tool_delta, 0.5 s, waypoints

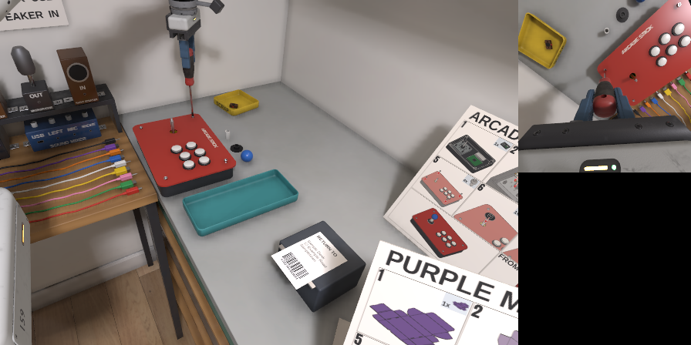R -172 331 866, 0 100 1, -15 1 -99, 31. Base. Camera 554, 4 63 77, 100 -6 0

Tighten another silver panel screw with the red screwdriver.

R501502501500500630491 B499500500
